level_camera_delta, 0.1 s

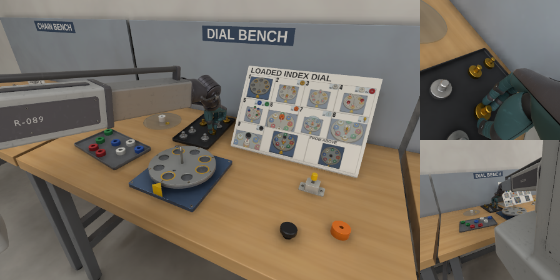R -5 464 908, 0 100 0, 22 1 97, 22, tips 15 29 122, 24 66 123, 6 66 123, -8 31 78, -18 33 70. Base. Camera 494, -1 50 87, 100 3 0

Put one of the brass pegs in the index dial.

R500500500500500500492t500505500i500496500m500495500r500500500l501500500 B500500500
